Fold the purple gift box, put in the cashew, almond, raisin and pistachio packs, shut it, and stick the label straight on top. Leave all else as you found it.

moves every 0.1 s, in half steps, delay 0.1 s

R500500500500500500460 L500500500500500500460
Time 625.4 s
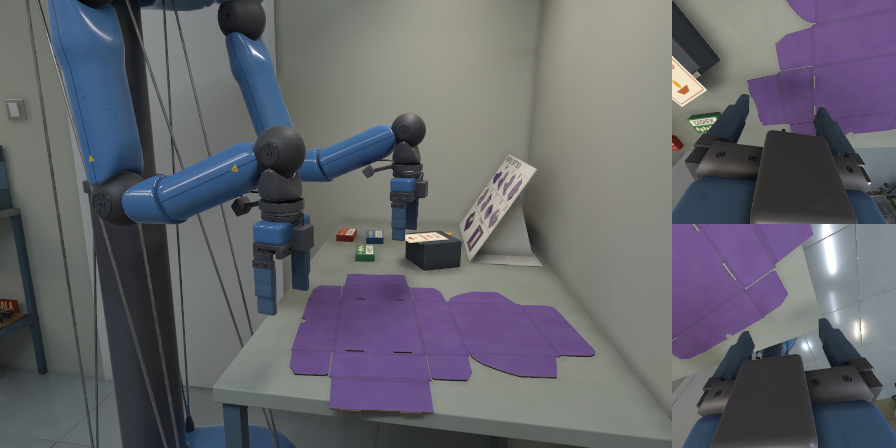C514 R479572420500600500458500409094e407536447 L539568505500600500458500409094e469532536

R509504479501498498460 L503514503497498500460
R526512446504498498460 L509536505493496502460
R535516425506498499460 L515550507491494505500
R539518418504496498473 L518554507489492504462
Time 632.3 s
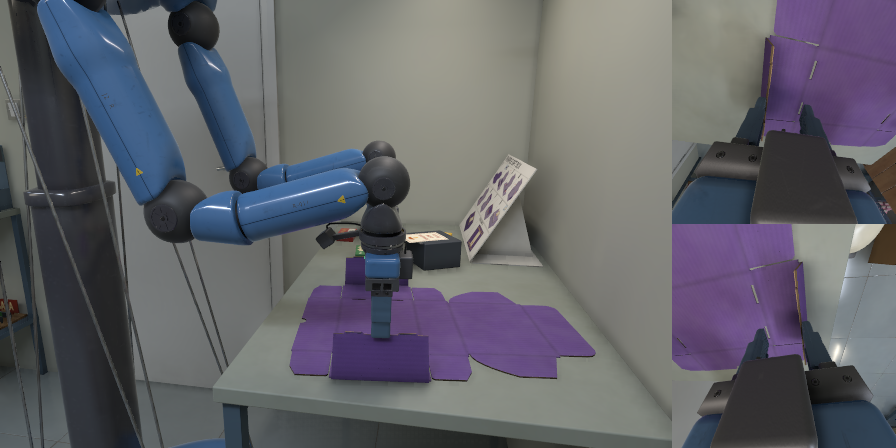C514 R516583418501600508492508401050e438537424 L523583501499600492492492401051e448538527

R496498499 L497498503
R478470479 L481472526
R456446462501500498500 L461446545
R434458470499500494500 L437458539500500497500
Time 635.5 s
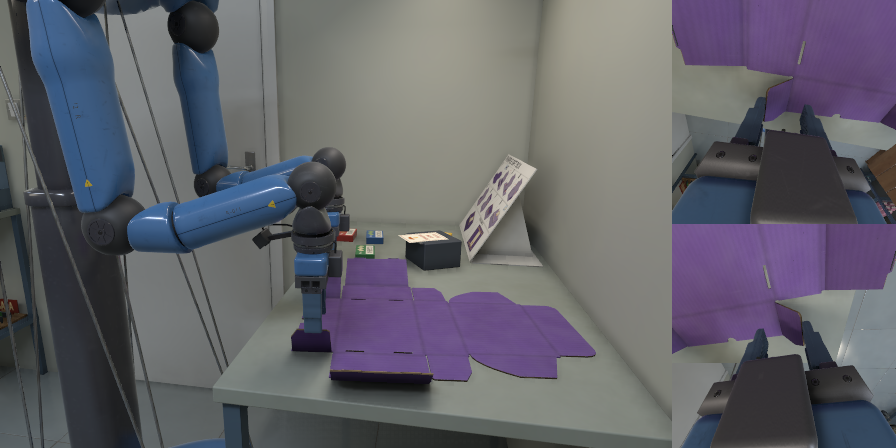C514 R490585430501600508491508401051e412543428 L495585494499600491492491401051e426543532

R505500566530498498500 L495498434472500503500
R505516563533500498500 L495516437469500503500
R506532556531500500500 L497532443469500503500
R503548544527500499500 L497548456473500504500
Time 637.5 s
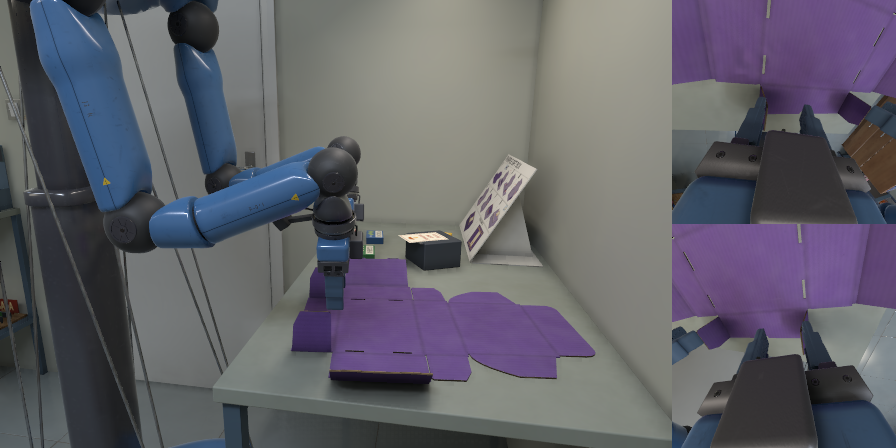C514 R501578436502597526492526404050e423541427 L505578486498597474492474404050e434542529

R578500442487500500500 L587500545513500500500
R579504448487500500500 L588504538511500499500
R584512455490500500500 L590512532510500498500
R586522461490500500500 L591522525510500498500
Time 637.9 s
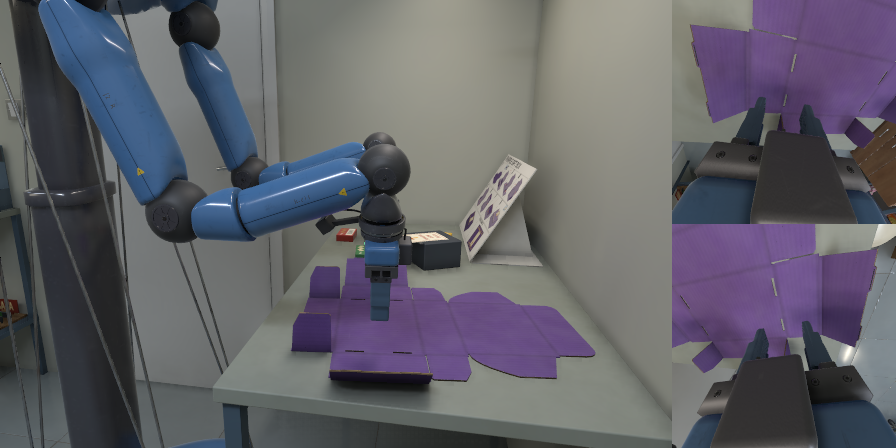C514 R519578423501598517492517402050e441535423 L525578496498598482492482402050e451537527

R588528468490500500500 L591528518510500498500
R584534473492500501500 L587534514510500498500
R565552481493500499500 L568550509507500498500
R542564490 L544562503504500498500
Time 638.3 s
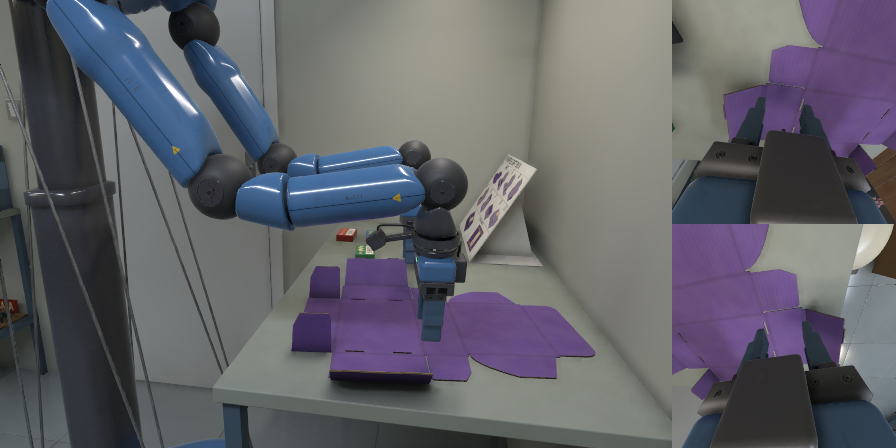C514 R537584415499599511492511401050e459525420 L544584500498599489492489401050e468528524

R518544497 L518544500
hold
R499500502
hold
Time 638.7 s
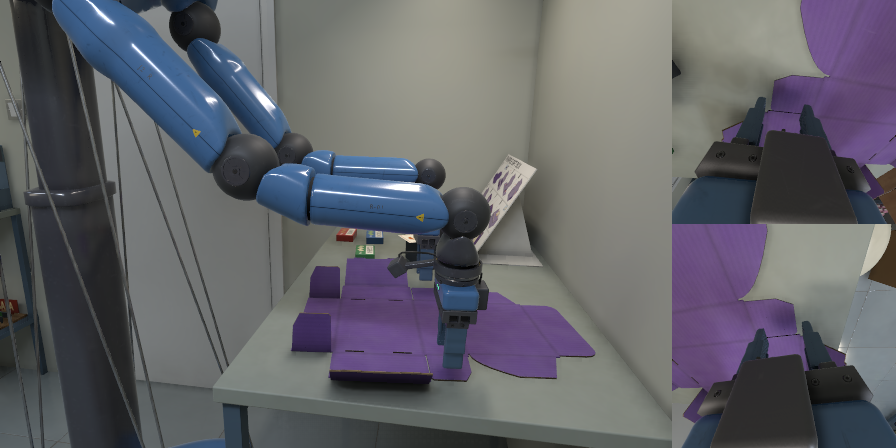C514 R543593413500600509492509401050e465519419 L551593501498600491492491401050e474523523

hold
hold
hold
R502500501
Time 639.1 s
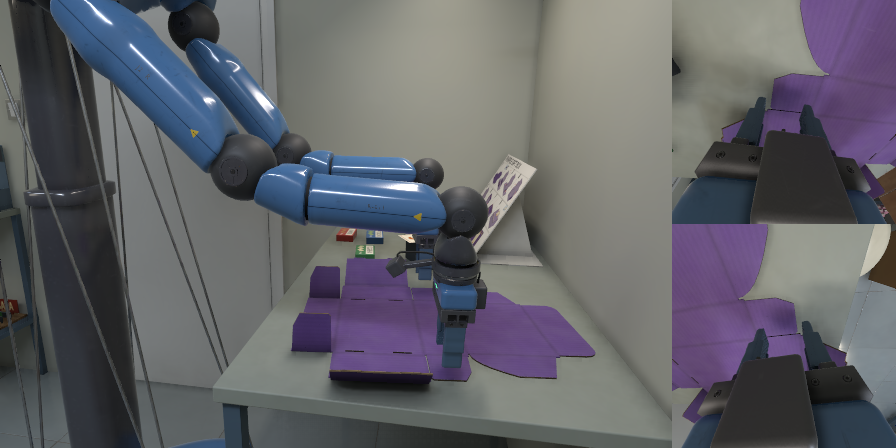C514 R543593414500600509492509401050e465519420 L550593501499600491492491401050e474524523

hold
hold
hold
hold
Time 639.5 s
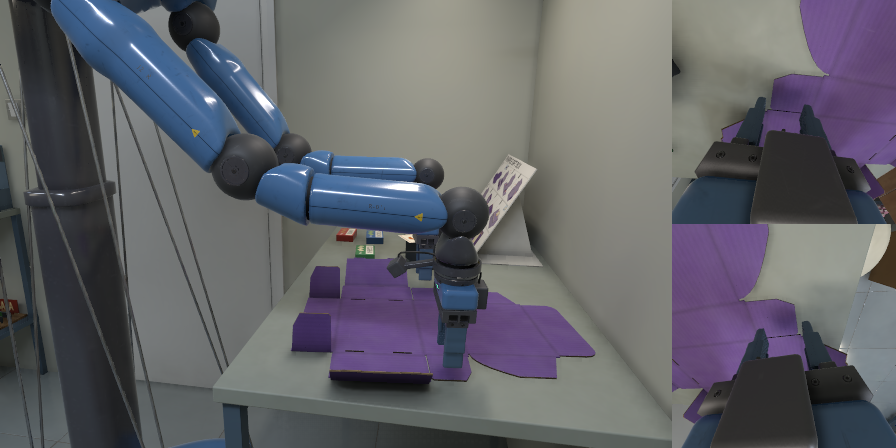C514 R543593414500600509492509401050e465519420 L550593501499600491492491401050e474524523

R499524502498500499500 L501526498
R497544503 L500548497501498498500
R499542504 L498544496
R500528503 L500528497
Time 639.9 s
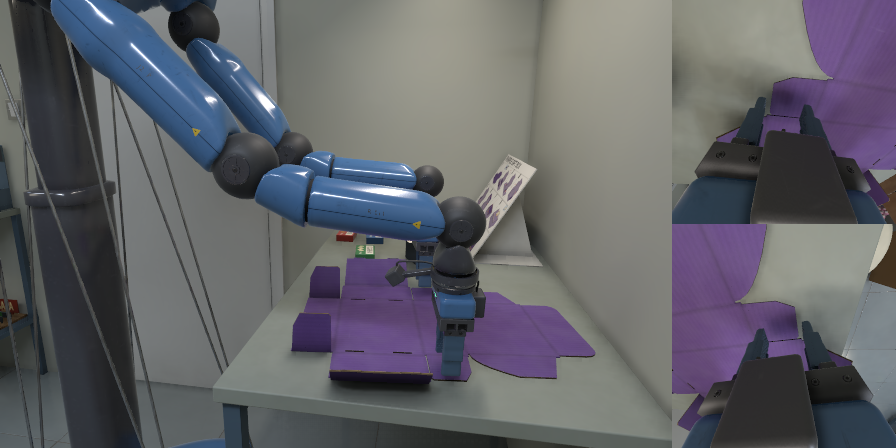C514 R543598414501600509492509401050e466518420 L550598501499600492492492401050e474523523

R500516503 L501512498
R500504503 L500504497
R501504511 L499504489
R502502517 L498502483
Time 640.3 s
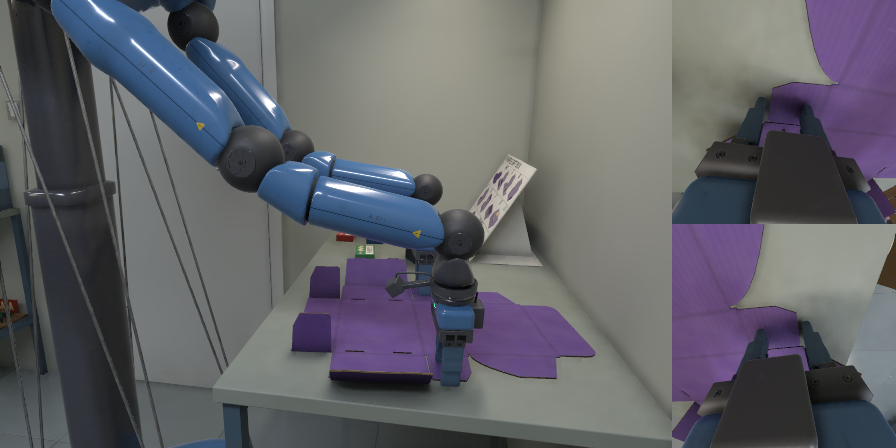C514 R543601414501600508492508401050e468516420 L550601500500600492492492401051e476522522

R501490514 L498490483
R501472511 L499474489
R500454518 L498454480
R500446528 L497444472
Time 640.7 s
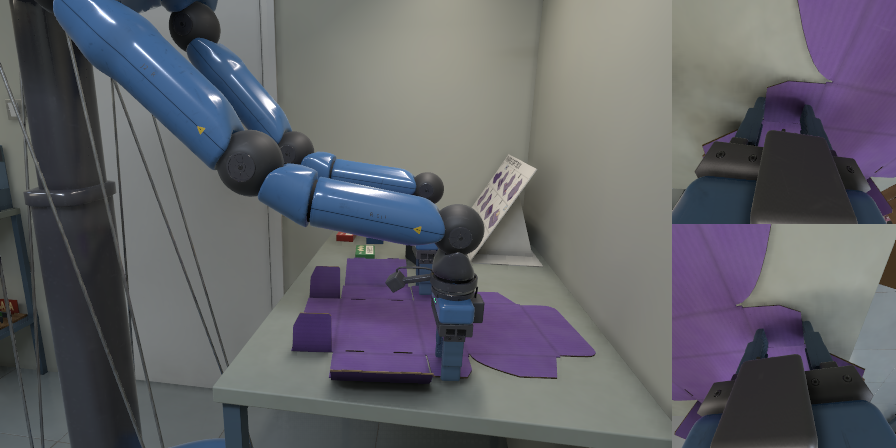C514 R544599416501600507492507401051e467518421 L550599499500600493492493401052e475523522

R500448541 L494446459
R502456551 L495454449494502501500
R503468557510500500500 L494466441490502502500
R503478562516500500500 L495476437485500503500
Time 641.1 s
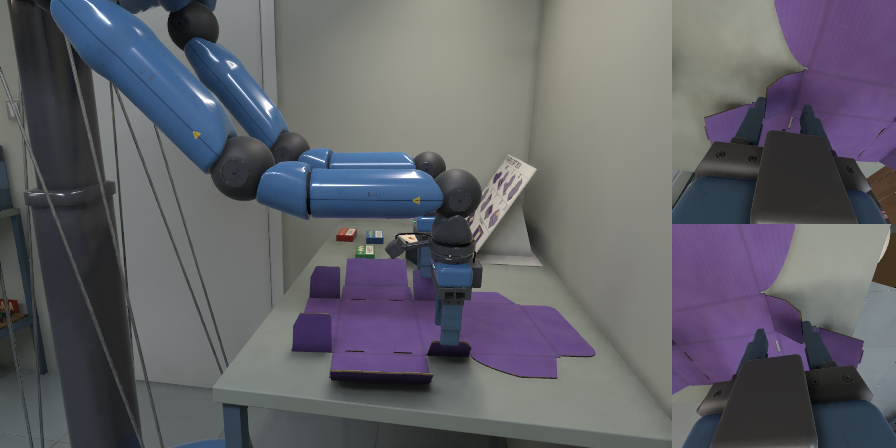C514 R544587423501600507492507401051e464520424 L550587492500600493492493401051e474523519

R504490565523500501500 L495488434477500502500
R504500565528500500500 L495500434472500503500
R503518562530500498500 L495518437469500503500
R503534557530500498500 L496534442469500503500
